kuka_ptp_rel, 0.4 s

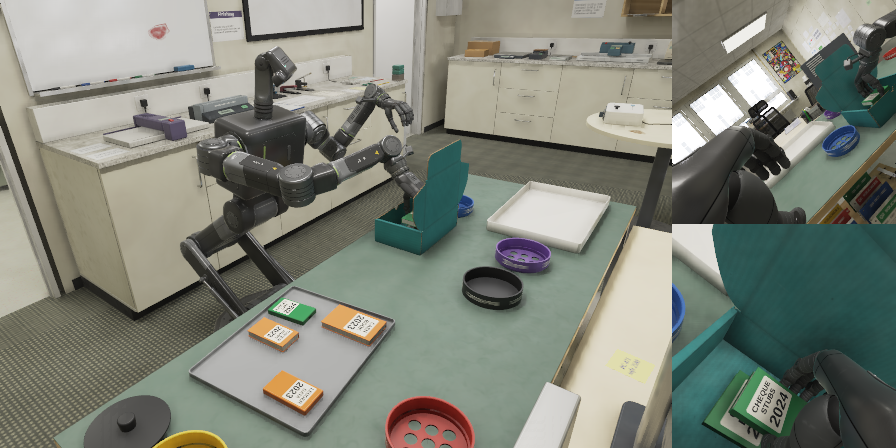R joints 94 -1 -77 72 45 -87 69, 605 100 64, 0 0 -100, 100 0 0, 50, tips 15 15 124, 21 80 125, 4 80 125, -13 80 122, -27 77 109. L joints -22 49 92 109 113 -88 -31, 272 535 205, 54 -20 -82, -77 28 -57, 45, tips 15 -17 124, 21 -77 125, 4 -77 125, -12 -78 122, -28 -80 109. Torso joints 171. Base. Camera 1223 -1036 654, -58 69 -43, 78 63 -3

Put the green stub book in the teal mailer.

R: PTP_REL {A1 -2.25, A2 0.25, A3 -1.14, A4 0.19, A5 -1.77, A6 1.56, A7 0.87}
R: GRIP(35.7)
R: SET_thumb({thumb_x -0.7, thumb_y -12.9, thumb_z 3.0})
R: SET_index({index_x -0.6, index_y 5.3, index_z 0.9})
R: SET_middle({middle_x -0.5, middle_y 3.1, middle_z 0.5})
R: SET_ring({ring_x -0.2, ring_y 1.8, ring_z 0.2})
